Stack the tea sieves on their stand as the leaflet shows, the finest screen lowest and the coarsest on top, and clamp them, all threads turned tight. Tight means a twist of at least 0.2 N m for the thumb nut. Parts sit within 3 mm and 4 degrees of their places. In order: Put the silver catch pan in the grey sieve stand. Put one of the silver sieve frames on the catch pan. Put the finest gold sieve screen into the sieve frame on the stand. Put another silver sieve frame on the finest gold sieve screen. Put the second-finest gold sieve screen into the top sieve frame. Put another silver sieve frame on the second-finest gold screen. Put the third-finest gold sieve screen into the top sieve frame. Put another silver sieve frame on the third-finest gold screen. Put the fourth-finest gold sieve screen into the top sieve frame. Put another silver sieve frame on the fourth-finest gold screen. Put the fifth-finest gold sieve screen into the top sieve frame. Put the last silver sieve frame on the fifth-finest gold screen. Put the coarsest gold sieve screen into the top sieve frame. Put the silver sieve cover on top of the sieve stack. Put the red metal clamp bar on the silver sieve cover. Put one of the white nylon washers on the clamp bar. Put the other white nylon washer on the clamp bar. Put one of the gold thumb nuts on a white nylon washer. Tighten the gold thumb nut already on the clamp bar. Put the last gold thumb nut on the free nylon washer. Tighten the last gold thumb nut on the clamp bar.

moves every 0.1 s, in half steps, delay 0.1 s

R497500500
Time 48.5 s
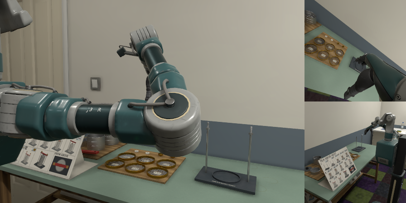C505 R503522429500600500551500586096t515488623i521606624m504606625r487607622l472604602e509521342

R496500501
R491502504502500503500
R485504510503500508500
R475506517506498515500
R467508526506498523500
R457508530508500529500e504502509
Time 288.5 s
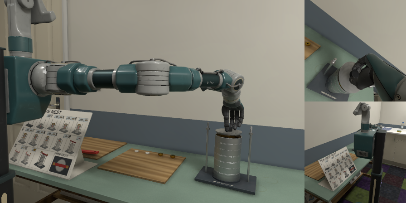C505 R578551463499600501547499588021t516529624i521564626m504566626r488558621l472560609e498501399

R497512499
R496510501
R496508499
hold
hold
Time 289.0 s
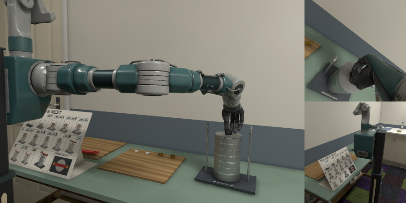C505 R578554463499600502547499588021t516529624i521564626m504566626r488558621l472560609e498501399

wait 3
Rt501514496i500491497m500494498
Rt501500500i500499500m500499500
Rt500499500i500501500m500501500r500501500l500501500
R496502501t500499500i499502500m500502500r500502500l500502500
Rt500499500i499502500m500502500r500503500l500503500
Rt500498500i500503500m500503500r500504500l500504500
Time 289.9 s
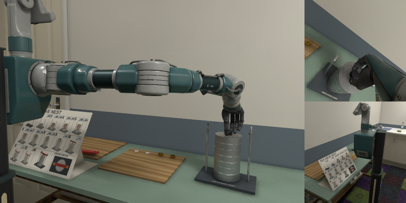C505 R578554463499600502547499588025t516526625i521566626m504568626r488559621l472561609e498501399

Rt500492500i500508500m500507500r500513500l500512500
Rt500491499i500506499m500505499r500513500
Rl500509500
Rt499495500
R497494499
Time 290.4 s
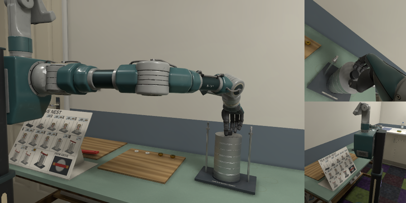C505 R578554463499600501547499588040t515518624i521573625m504574625r488574621l472575609e498501399

R497484499
R497476499t500502500
R496474501t500504500
R498480501
Rm500499500
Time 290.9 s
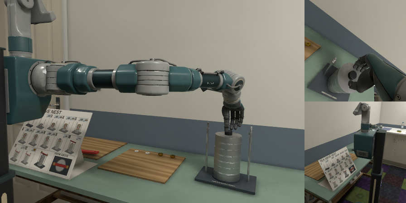C505 R578549463499600501548499588040t515519624i521573625m504574625r488574621l472576609e498500399

R498498501
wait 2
Rt500499501i501502501m500501500
Rt500493502i501509502m500506501r500494498l501499500
Rt500481502i502519502m501516502r500481487l503485496
Rt500474499i502526499m502525501r502470468l506467481
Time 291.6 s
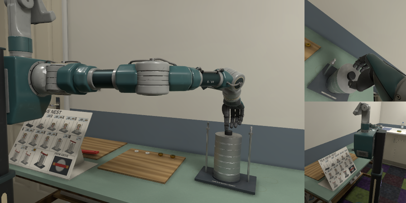C505 R578549463499600501547499588057t515511626i522584627m504581627r488565617l474571609e498500399

Rt500477497m502525499r502475455l505467463
Ri501512497m501517498r502487465l505482459
Rr501497483l501496475
hold
Rr500500498l500500498
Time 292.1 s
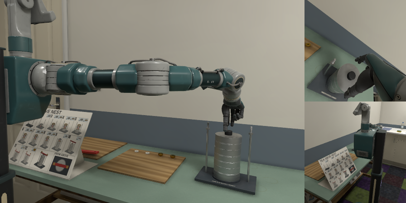C505 R578549463499600501547499588096t515488623i524606624m506606625r490539571l479539563e498500399

R496488499t500510501i500494501m500494500r500501496l500500496
R494470500500498500500t500515501i500488501m500489500
R481458507500490500500t500514501i500488501m500488500
R459460516500480500500t500512500i500489500m500488500
R439476525499470498500t500513500i500489500m500488500
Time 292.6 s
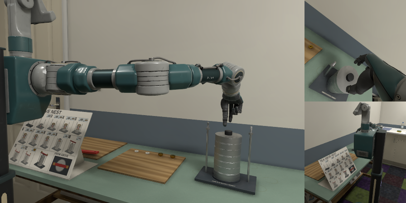C505 R576542464499600502543499590075t515503624i523593626m506594625r490540567l479539560e498500399

R427500527499464498500t500513500i500490500m500488500
R423518529500460500500t500505500i500489500m500488500
R422524531500460500500t500503500i500496500m500495500
R424524530500460500500t500502500i500495500m500495500
R422524531500460500500t500501500i500498500m500498500r500500499e498510494
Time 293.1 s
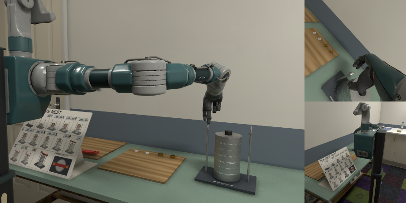C505 R555544472500600501507499600047t515516624i523578626m506578625r490540567l479539559e496500393

R422524531500460500500t501511499i500493499m500494499r500500498l500501498
R424524530500462500500t500502500i500498500m500498500r499500500l500501500
R423524529501462502500t500499500m501500500l500500501
R423526529501460502500i500502500r500500501
R422524531500460500500m500501500
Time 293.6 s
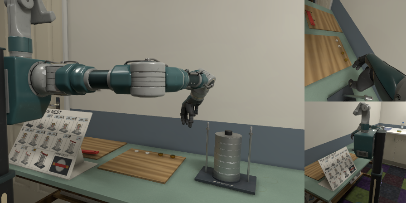C505 R535551480499600501471499596041t515519624i523575626m507575625r490540566l479539560e496501393

R422524531498460501500
R422524531498460501500
R424526530500462500500
R424524530502462499500
R424524530500460500500
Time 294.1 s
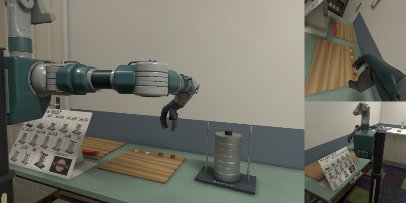C505 R515557488499600500439499579042t515518624i523575625m506575625r490540566l479539560e498501398

R421524529500460500500
R421524529500462500500
R423524529500462500500
R424524530500460500500
R422524531500460500500
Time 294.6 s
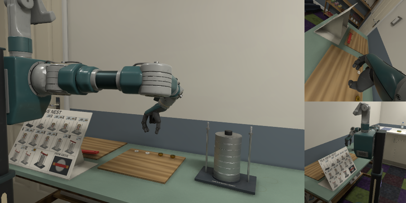C505 R495563496499600499415500552042t515518624i523575625m506575625r490540566l479539560e502502408

R421524529500462500500
R423524529500462500500
R424524530500460500500e513504563
R424526530500460500500e511504570
R421524529502462499500e508504571
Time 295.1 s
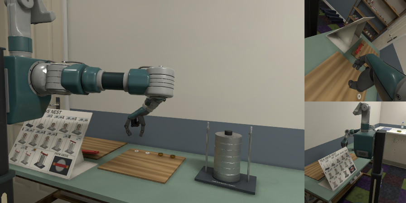C505 R475569504499600499402500518042t515518624i523575625m506575625r490540566l479539560e505504425

R421524529502462499500
R423524529500460500500
R423526529500460500500
R423524529500462500500
R421522527500462500500e485510586
